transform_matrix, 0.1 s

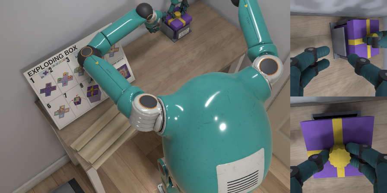R 652 -152 895, 0 -1 -100, 30 -95 1, 24, tips 0 -21 145, 12 20 146, -12 21 147. L 596 -32 923, 36 -46 -81, 12 -84 53, 28, tips 0 23 146, 12 -22 147, -12 -22 147. Base. Camera -392 416 2021, 49 -18 -85, -36 -93 0
right matrix: 0.954 0.300 0.004 0.652 0.300 -0.954 -0.012 -0.152 0.000 0.013 -1.000 0.895; gripper: 0.024; thumb: 0.000 -0.021 0.145; index: 0.012 0.020 0.146; middle: -0.012 0.021 0.147
left matrix: 0.924 0.117 0.365 0.596 0.290 -0.837 -0.465 -0.032 0.251 0.535 -0.807 0.923; gripper: 0.028; thumb: 0.000 0.023 0.146; index: 0.012 -0.022 0.147; middle: -0.012 -0.022 0.147
base: 0.000 0.000 0.000

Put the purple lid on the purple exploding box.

right matrix: 0.954 0.300 0.001 0.652 0.300 -0.954 -0.014 -0.152 -0.003 0.014 -1.000 0.894; gripper: 0.028; thumb: 0.000 -0.023 0.145; index: 0.012 0.023 0.146; middle: -0.012 0.024 0.147
left matrix: 0.924 0.117 0.365 0.577 0.289 -0.838 -0.463 -0.029 0.251 0.534 -0.808 0.930; gripper: 0.040; thumb: 0.000 0.029 0.146; index: 0.012 -0.028 0.147; middle: -0.012 -0.028 0.147
